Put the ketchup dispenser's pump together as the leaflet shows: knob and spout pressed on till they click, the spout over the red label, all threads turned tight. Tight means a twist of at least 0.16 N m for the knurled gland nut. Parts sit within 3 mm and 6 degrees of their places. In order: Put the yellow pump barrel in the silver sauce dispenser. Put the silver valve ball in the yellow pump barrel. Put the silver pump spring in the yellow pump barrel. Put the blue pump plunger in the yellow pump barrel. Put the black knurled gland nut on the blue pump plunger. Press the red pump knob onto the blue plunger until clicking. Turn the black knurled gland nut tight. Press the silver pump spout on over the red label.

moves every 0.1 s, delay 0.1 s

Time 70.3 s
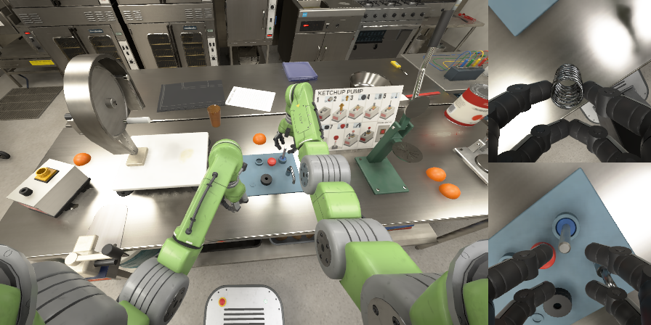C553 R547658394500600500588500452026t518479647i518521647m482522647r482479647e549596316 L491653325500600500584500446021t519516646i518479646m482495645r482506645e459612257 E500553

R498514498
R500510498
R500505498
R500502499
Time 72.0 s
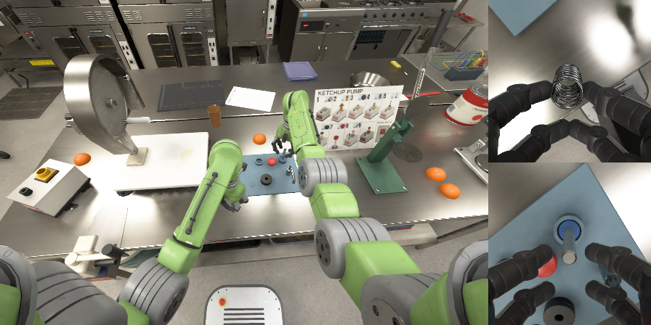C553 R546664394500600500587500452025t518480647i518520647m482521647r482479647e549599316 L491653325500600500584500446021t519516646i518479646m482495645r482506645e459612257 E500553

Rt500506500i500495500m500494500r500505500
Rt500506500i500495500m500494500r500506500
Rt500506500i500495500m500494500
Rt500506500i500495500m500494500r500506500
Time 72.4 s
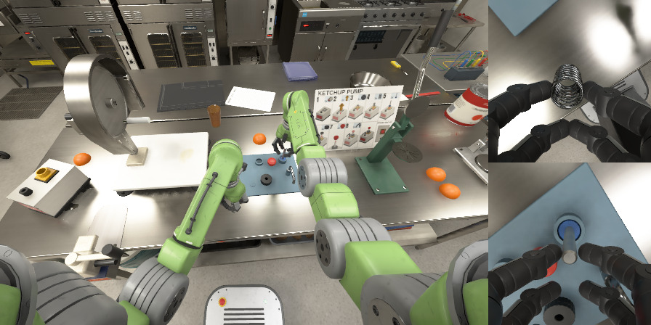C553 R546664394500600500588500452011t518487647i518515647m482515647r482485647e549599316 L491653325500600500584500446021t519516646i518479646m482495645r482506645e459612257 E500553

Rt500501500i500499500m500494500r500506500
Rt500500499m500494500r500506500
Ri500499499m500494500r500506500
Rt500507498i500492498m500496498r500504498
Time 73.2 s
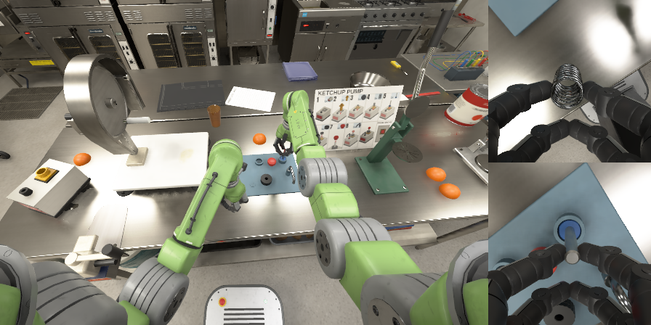C553 R546664394500600500588500452007t518491647i518514648m482505646r482494646e549599316 L491653325500600500584500446021t519516646i518479646m482495645r482506645e459612257 E500553

R500496498t500513494 L494499499
R500491498 L486499500
R500484499 L475497502
R499479497 L465494503e494501498
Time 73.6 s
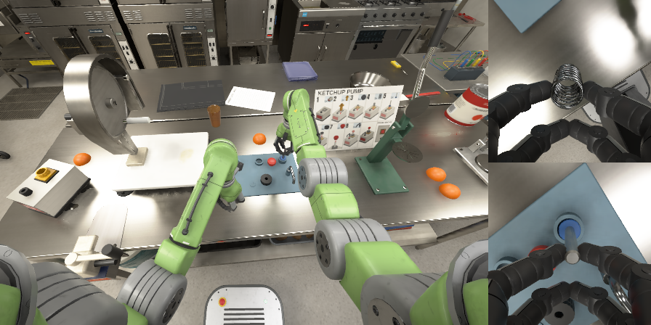C553 R546662394500600500588500452007t518491647i518514647m482505646r482494646e549599316 L486653325500600500584500446021t519516646i518479646m482495645r482506645e458612257 E500553

R497473492 L458491503e493505501
R495470485 L458490503
R492474474 L466491503
R489481464 L477493502
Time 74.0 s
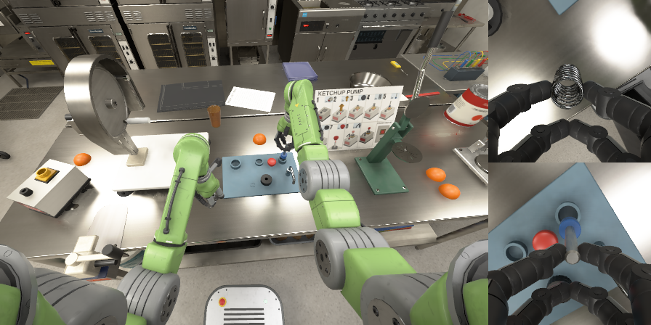C553 R545651389500600501587500452007t518491647i518514647m482505646r482494646e548597313 L469649327501600500584499446021t519516646i518479646m482495645r482506645e455613255 E500553

R486490456 L489496500
R485498450 L497498498
R484502447
R483503447
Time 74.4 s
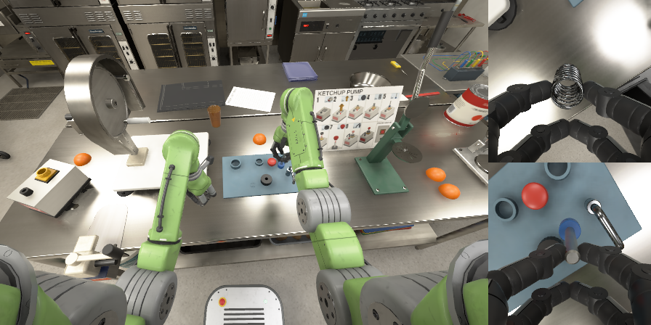C553 R539647370500600502587501452007t518491647i518514647m482505646r482494646e547604297 L465648328500600500584500446021t519516646i518479646m482495645r482506645e455612256 E500553

R483503446
R483502446 L500500500
R483501446
R483500447
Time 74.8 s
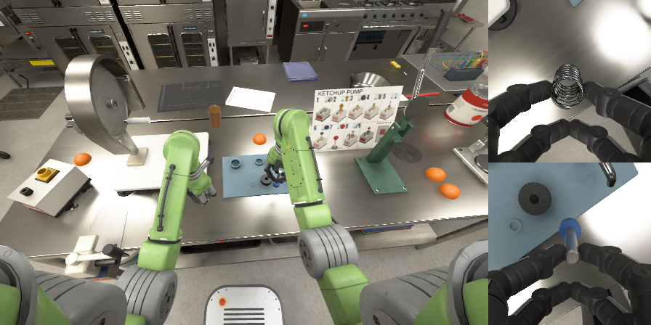C553 R531648347500600502588501452007t518491647i518514647m482505646r482494646e546609277 L465648328500600500584500446021t519516646i518479646m482495645r482506645e455612256 E500553

R485500452
R487501459e504504471
R491501470e503505481
R494501481e502502489
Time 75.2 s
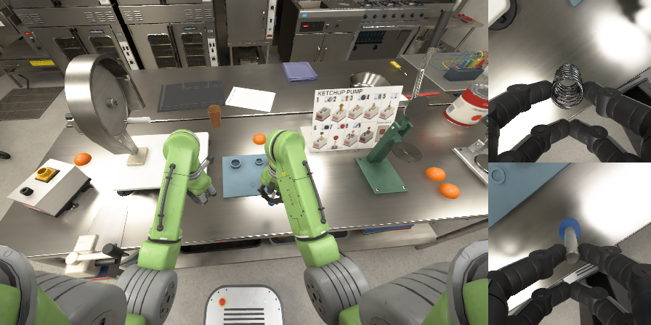C553 R525647328500600501588501452007t518491647i518514647m482505646r482494646e547611260 L465648328500600500584500446021t519516646i518479646m482495645r482506645e455611257 E500553

R497500491e501499496
hold
R500500499499500500500
hold
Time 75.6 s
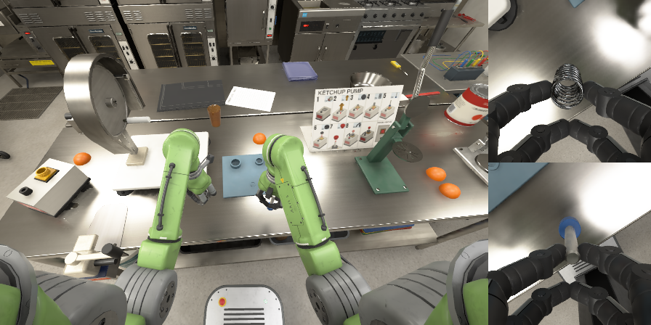C553 R524647325500600500588500452007t518491647i518514647m482505646r482494646e548612257 L465647328500600500584500446021t519516646i518479646m482495645r482506645e455611257 E500553

L500499498
hold
hold
R500500499
R500501499
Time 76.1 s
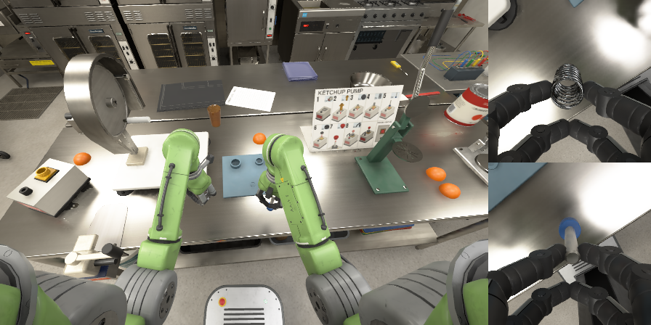C553 R524647325500600500587500452007t518491647i518514647m482505646r482494646e548611257 L465647328500600500584500446021t519516646i518479646m482495645r482506645e455611257 E500553

hold
hold
hold
B500502500
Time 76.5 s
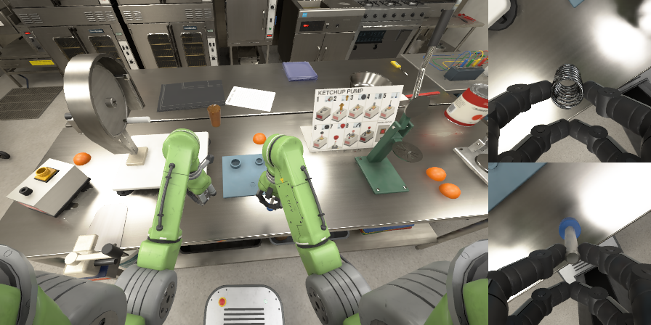C553 R524648325500600500587500452007t518491647i518514647m482505646r482494646e548612257 L465647328500600500584500446021t519516646i518479646m482495645r482506645e455611256 E500553

R501499499 B500506502
B501512504
B502519505
B502526507
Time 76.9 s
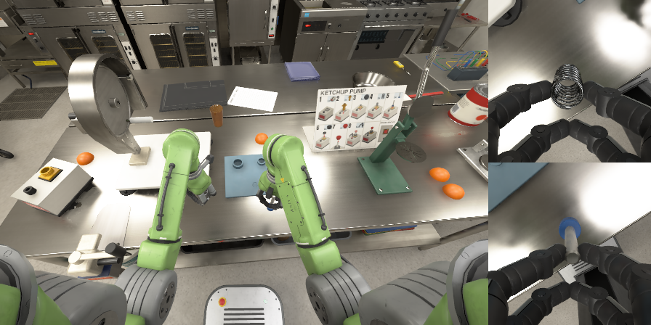C553 R524648325500600500587500452007t518491647i518514647m482505646r482494646e547612257 L464647328500600500584500446021t519516646i518479646m482495645r482506645e454611257 E499553

B503531509
B503537510
B503542511
B504547513
